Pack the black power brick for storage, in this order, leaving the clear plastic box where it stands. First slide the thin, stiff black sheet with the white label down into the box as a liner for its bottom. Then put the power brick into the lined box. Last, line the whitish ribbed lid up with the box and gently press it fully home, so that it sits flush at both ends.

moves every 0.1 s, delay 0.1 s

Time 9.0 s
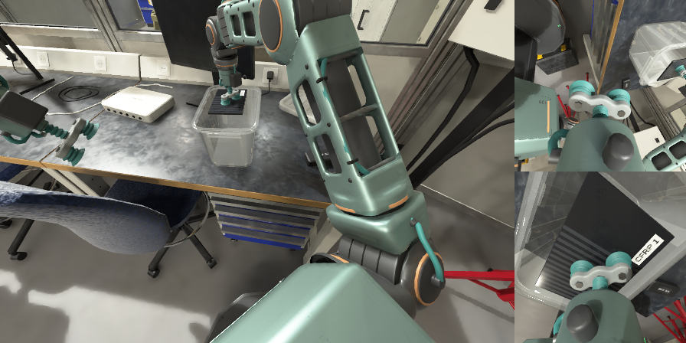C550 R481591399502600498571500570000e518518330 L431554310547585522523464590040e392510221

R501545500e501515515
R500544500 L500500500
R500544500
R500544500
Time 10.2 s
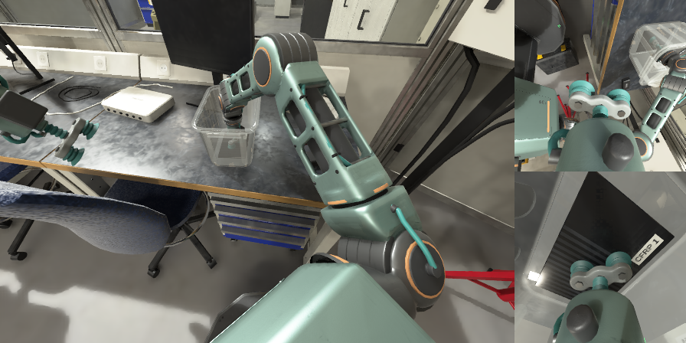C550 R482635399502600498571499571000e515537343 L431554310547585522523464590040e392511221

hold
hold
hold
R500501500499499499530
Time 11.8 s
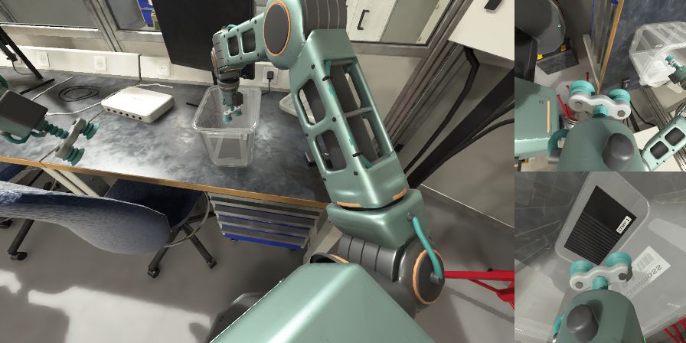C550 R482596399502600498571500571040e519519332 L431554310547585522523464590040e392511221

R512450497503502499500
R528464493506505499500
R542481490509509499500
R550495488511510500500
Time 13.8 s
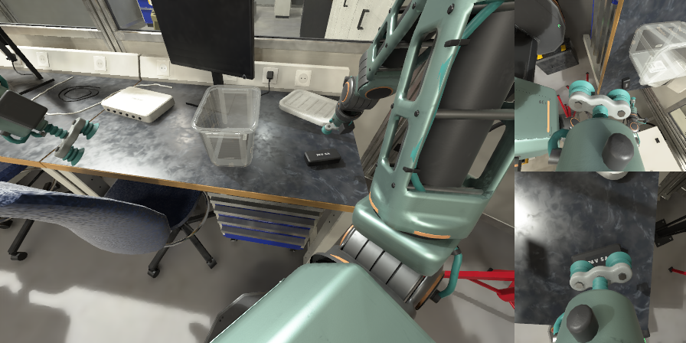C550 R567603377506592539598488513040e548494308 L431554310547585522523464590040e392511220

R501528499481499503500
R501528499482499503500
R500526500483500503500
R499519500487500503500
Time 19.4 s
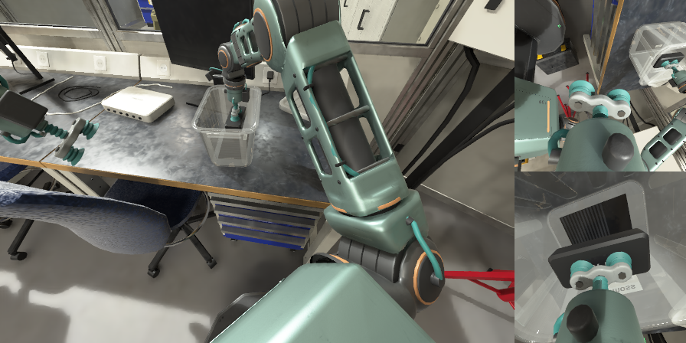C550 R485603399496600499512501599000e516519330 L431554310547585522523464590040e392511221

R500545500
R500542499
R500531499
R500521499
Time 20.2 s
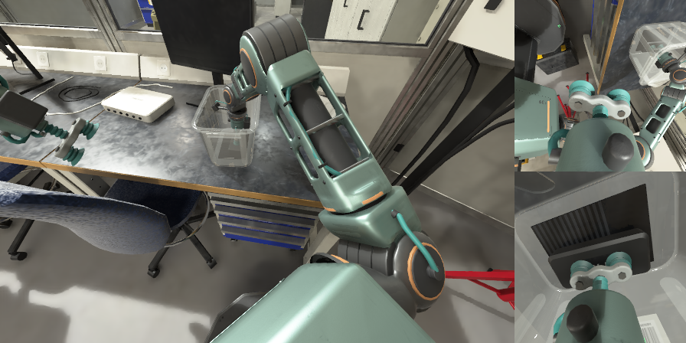C550 R485628399497600499512501599000e510531337 L431554310547585522523464590040e392511221

hold
R500502500500500500530
R500500500
R501495500
R501489500
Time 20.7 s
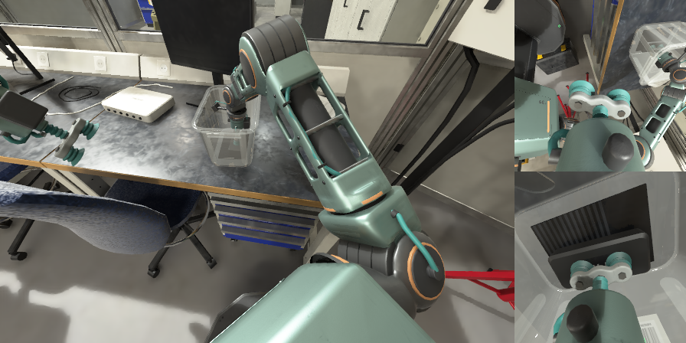C550 R485628399497600499512501599000e510531337 L431554310547585522523464590040e392511221

R500481500
R500474499
R500463500e506484491
R500453500e508480489
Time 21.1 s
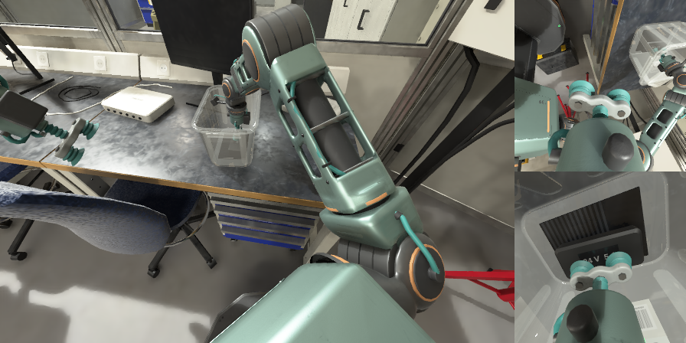C550 R485619398497600499512501599040e512525333 L431554310547585522523464590040e392511221

R500447500e512479489
R501446500e514480490
R503445501e514482491
R507448503501498500500
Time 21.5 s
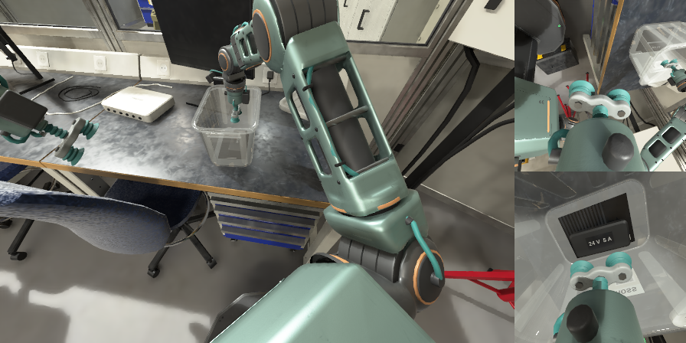C550 R485596399497600500512501599040e517516328 L431554310547585522523464590040e392510221

R521460509504493499500
R535474515507489498500
R545490519509487496500
R549502521511485495500
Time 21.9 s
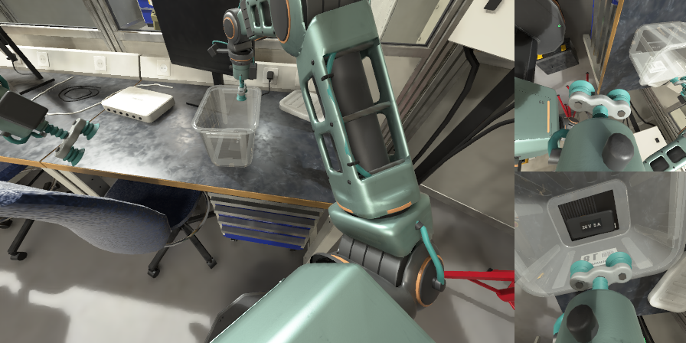C550 R496581404498600507500493600040e521511325 L431555310547585522523464590040e392511221

R550508521511484495500
R550508521511485495500
R551508521511485494500e496505504
R550508521510485493500
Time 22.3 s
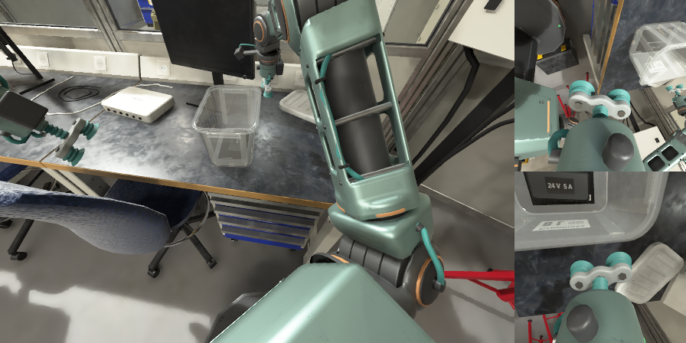C550 R518584413501597523476478595040e521511325 L431554310547585522523464590040e392511221

R549508521510486492500
R550508521511486492500
R551508521511486491500
R550508520510486491500
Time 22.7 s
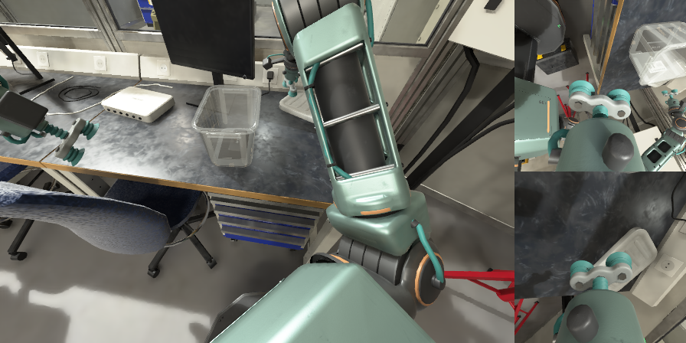C550 R539587422505592538454469583040e523515330 L431555310547585522523464590040e392511221

R550509521510486490500
R550509521510487490500e513515518
R550509521509488490500e515517520
R548511521507488490500
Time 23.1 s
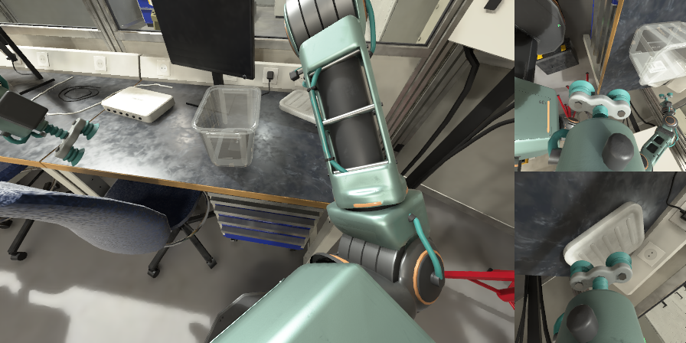C550 R558590430508586550436466569040e527519335 L431554310547585522523464590040e392511221

R544519523503489491500
R536529524497491494500
R524538523489494498500
R512543521484497501500
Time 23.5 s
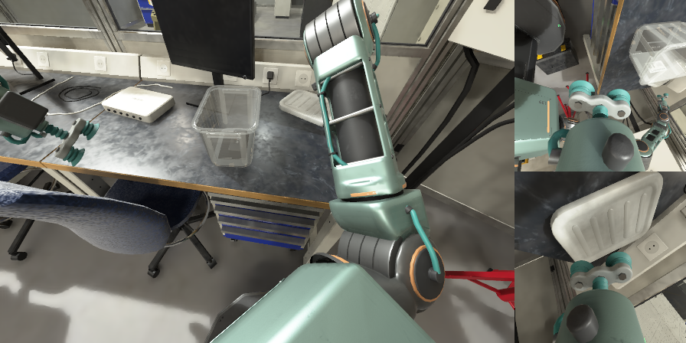C550 R576598439510583554422473556040e539529346 L431555310547585522523464590040e392511221

R504542518482499503500
R502538516483500503500
R503530512487500502500
R504519508492501501500
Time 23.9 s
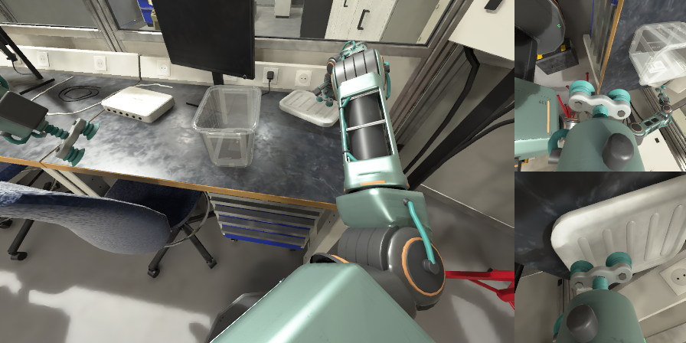C550 R579617448506595531421485559040e561552356 L431555310547585522523464590040e392511221

R502508503496501501500
R500501500
hold
hold
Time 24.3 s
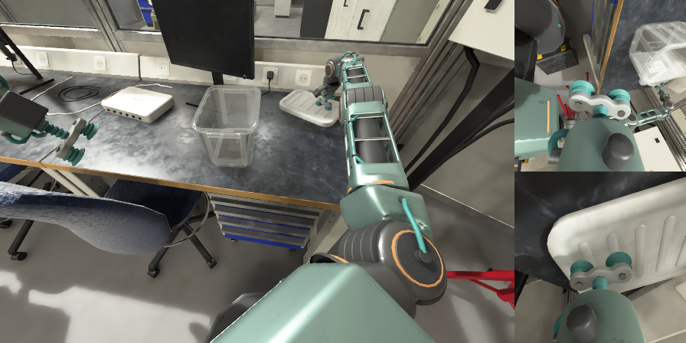C550 R580622450505597524421489561040e568567358 L431555310547585522523464590040e392511221

R500501501
hold
R500506500500500500460
R499518500
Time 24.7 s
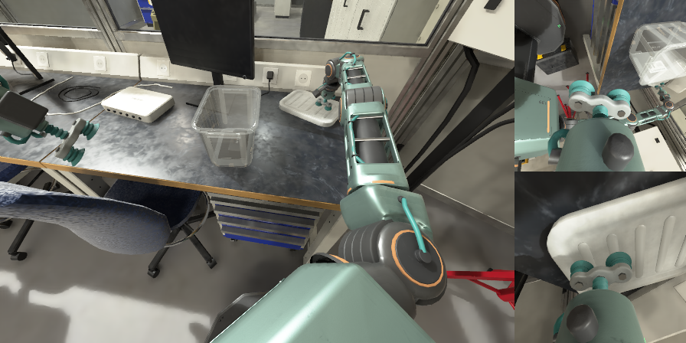C550 R580622450505597524421489560040e568568358 L431555310547585522523464590040e392511220

R499524501
R500521502
R500516502
R500512502
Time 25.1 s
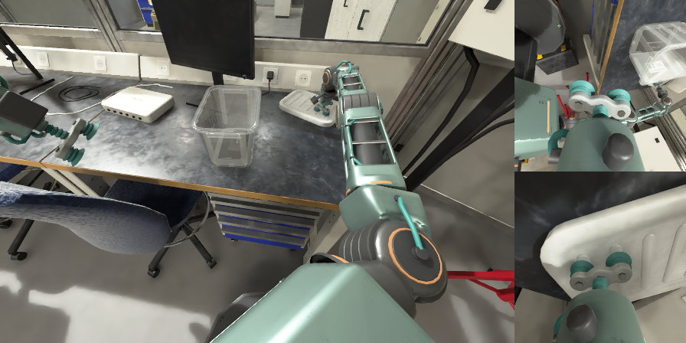C550 R580631450505597523421489561000e567573358 L431555309547585522523464590040e392511220

R500510502
R501511502
R501510502
hold
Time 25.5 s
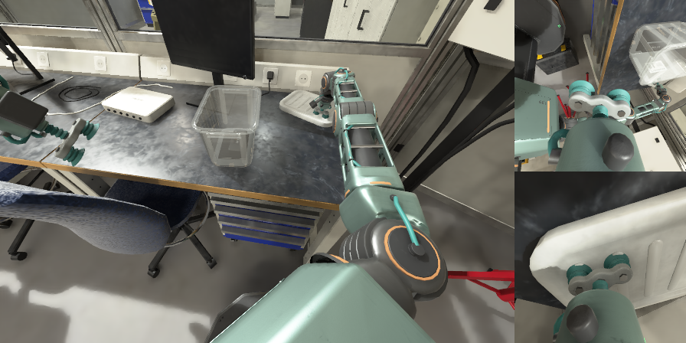C550 R580635451505597524421489560000e567577359 L431555310547585522523464590040e392511221

hold
hold
R501496502
R500487502e498482500
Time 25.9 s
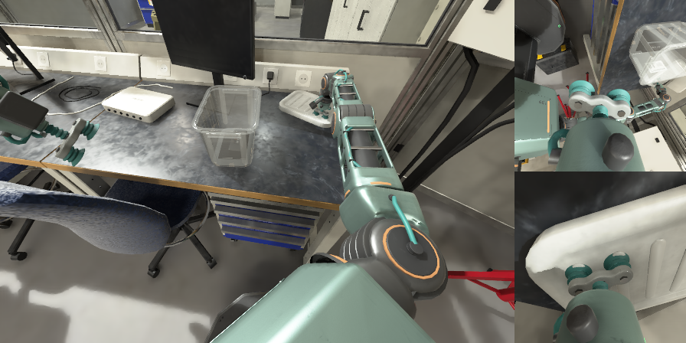C550 R580635451504597523421489560000e567579359 L431555310547585522523464590040e392511221

R498474501501501500500e497470499
R494465498e494457497
R486464488501504501500
R479466479501507501500
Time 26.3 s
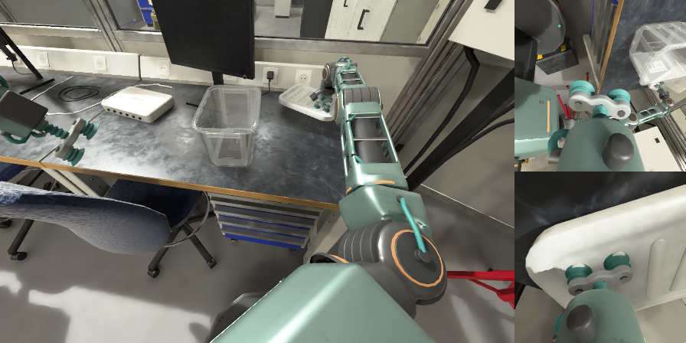C550 R577623448504598522423490563000e564560358 L431554310547585522523464590040e392511221

R475466473501509501500
R472465470500510501500
R470465468500510500500
R470465467500510500500
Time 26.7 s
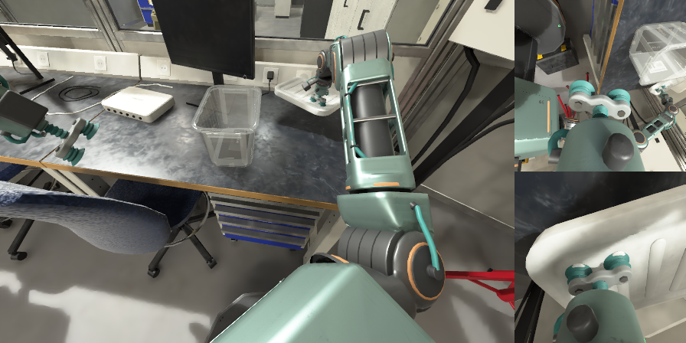C550 R567610437506598520432489572000e554539352 L431554310547585522523464590040e393511221

R469465468500510500500
R469465468500510500500
R469466468500510500500
R468466468500510500500
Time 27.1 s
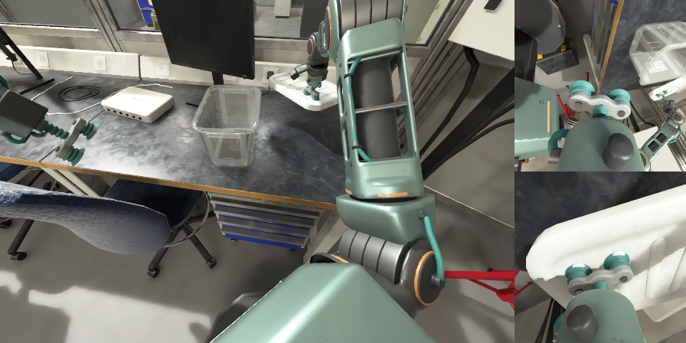C550 R553593422508598518445490583000e540516336 L431554310547585522523464590040e393511221

R467468468500510500500
R464469468500510500500e477476467
R461472470500510500500
R457476471500510500500
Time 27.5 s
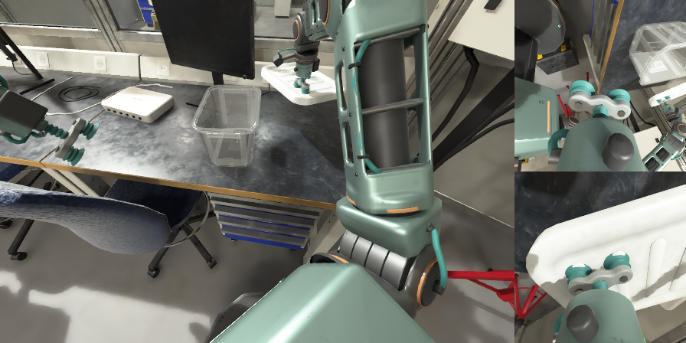C550 R538580408510598515459490591000e532505322 L431554310547585522523464590040e392511221

R453482473499510500500
R451487476500511499500
R448493480500511499500
R446497482500510499500
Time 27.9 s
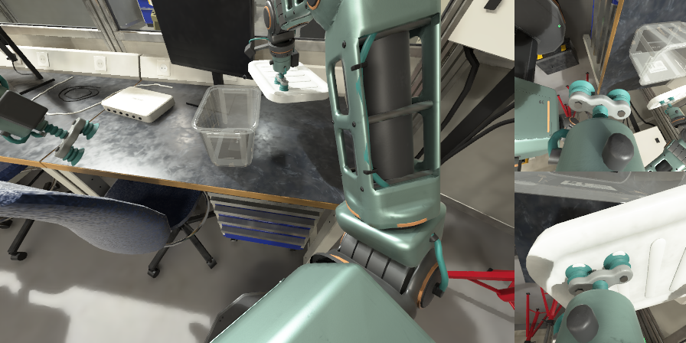C550 R517574397512599512475492596000e525502314 L431554310547585522523464590040e392511221

R446501484501509499500
R446504485501509499500
R447504486500509500500
R446504485500510499500
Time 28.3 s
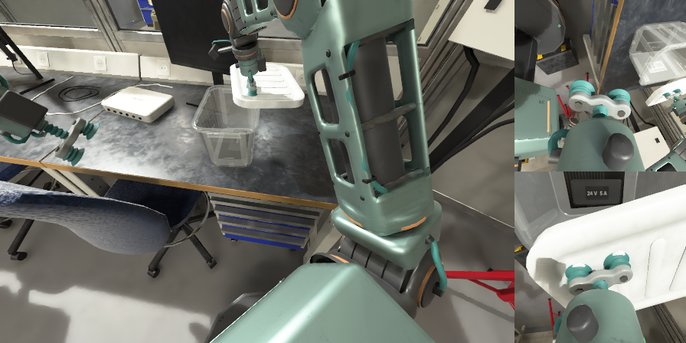C550 R495575391514599509489493599000e517504312 L431554310547585522523464590040e392511221

R447504486501510499500
R449504486501509499500
R457503488501507499500
R468503491501505498500
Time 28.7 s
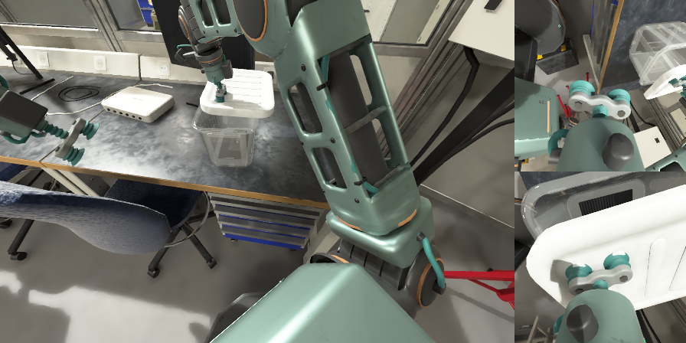C550 R475577386516599506502493600000e511508313 L431554310547585522523464590040e393511221

R482502495501503499500
hold
hold
R501499500501500498500
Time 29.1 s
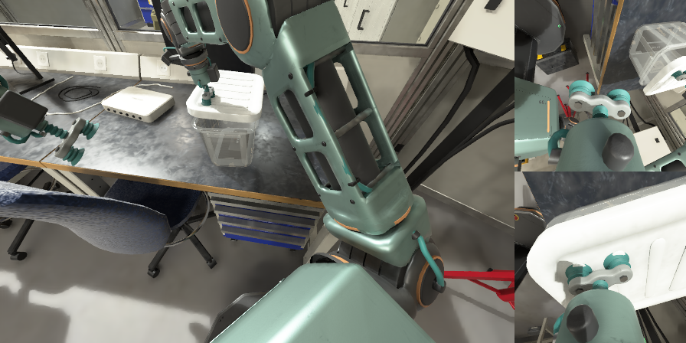C550 R469578384516599506505493600000e507511313 L431554310547585522523464590040e392511221

R500499500501500497500
R500501500
R500507499501500497500
R501512499501500497500
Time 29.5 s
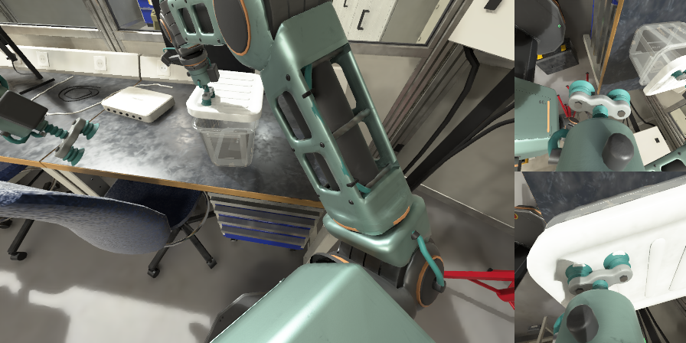C550 R469579384517598506505493600000e506511313 L431554310547585522523464590040e392511221

R500514500
R500513500
R500511499501500498500
R499508498
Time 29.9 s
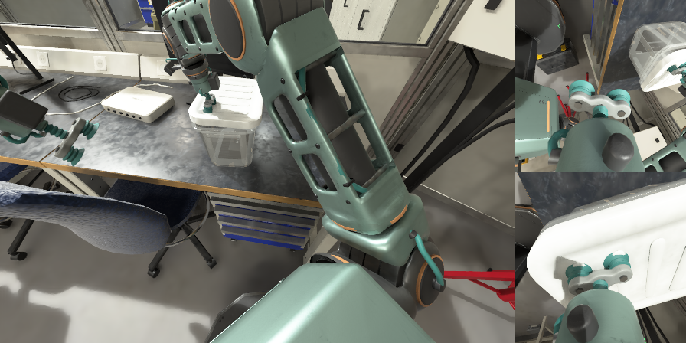C550 R469585383518598506505493600000e504513314 L431554310547585522523464590040e392511221

R496504497
R495501496
R496500496
R497501497
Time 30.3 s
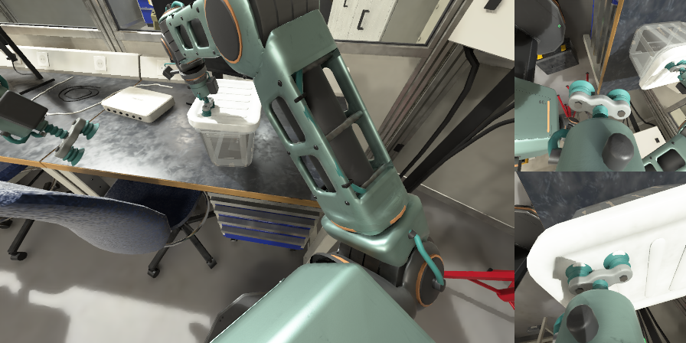C550 R467586382519598507505492600000e504513313 L431554310547585522523464590040e392511221

R498504497501500497500
R498507498502500495500
R499509499503500495500
R499509499503500496500
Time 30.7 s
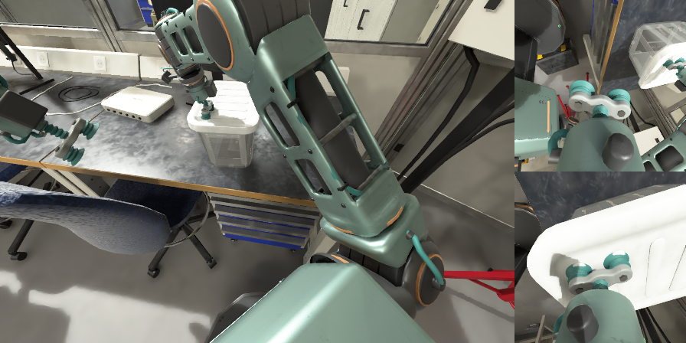C550 R467589382523597509505490599000e500514312 L431554310547585522523464590040e392511221

R500509499
R500509500
R500508500
R500510500
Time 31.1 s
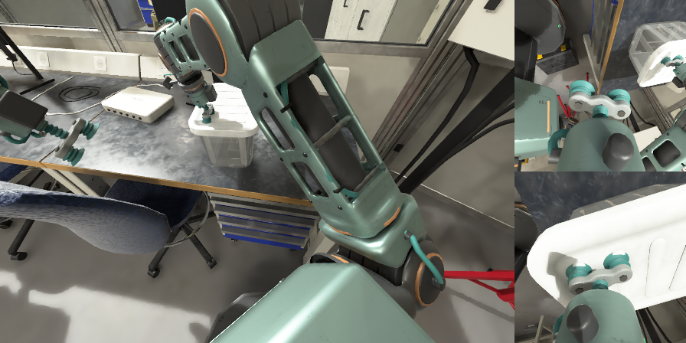C550 R466591382523597510504489599000e499515313 L431554310547585522523464590040e392511221

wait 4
Re503502506
Re506503510
Re508504515
Re510507520
Re512510526
Re514513531
Re515518537
Re516523543
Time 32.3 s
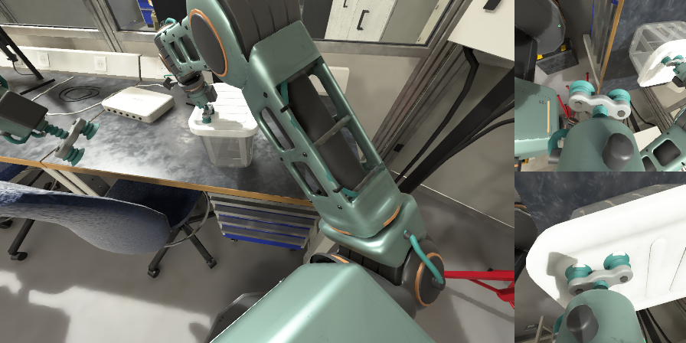C550 R466591382523597510504489599000e499515313 L431554310547585522523464590040e392511221

Re516528549
R501509500499501500530e516529551
R501506500e516534555
R507503497
R512497493
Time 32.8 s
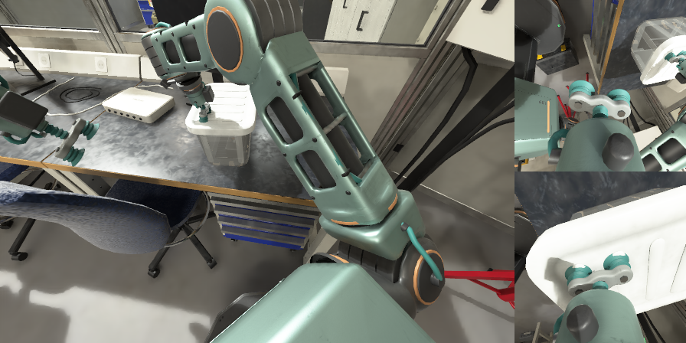C550 R464592384521597512503487599040e503522324 L431554310547585522523464590040e392511221

R509489493
R504481496501500498500
R502474497
R504475496503500504500
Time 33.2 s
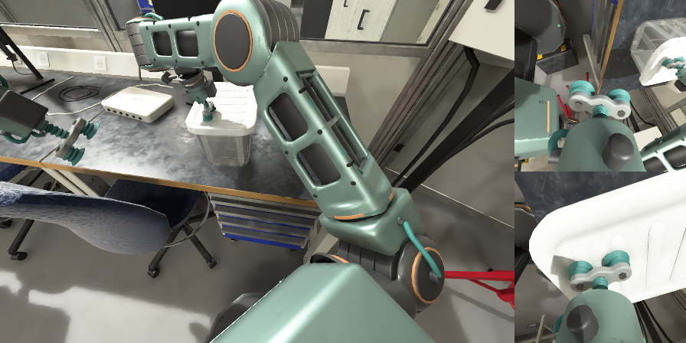C550 R467584382523597510504488599040e501522323 L431554310547585522523464590040e392511221

R508480492506499510500
R512482489509498514500
R513483486511498516500
R511484485511498516500
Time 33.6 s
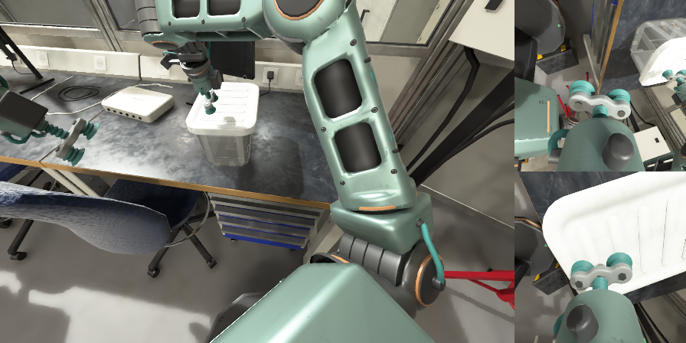C550 R470577378508598520505479598040e519512325 L431554310547585522523464590040e392511220

R509486485511498516500
R509487486510498516500
R510487486510498516500
R511487487510498515500
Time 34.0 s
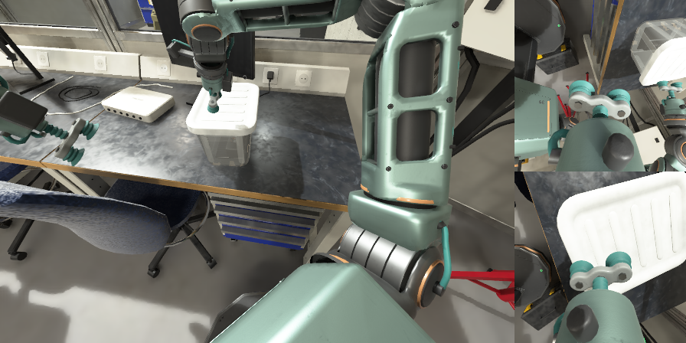C550 R475571371482591538509463593040e551507328 L431555310548585522523464590040e392511221

R510488487510498514500
R508490489508498512500
R505493492506499509500
R503496496503499505500
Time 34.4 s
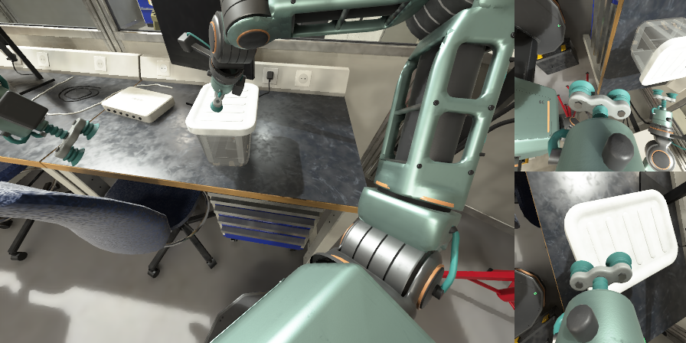C550 R478567367466581547514455588040e564508327 L431554310547585522523464590040e392511221

hold
R500500500500500500500
hold
hold
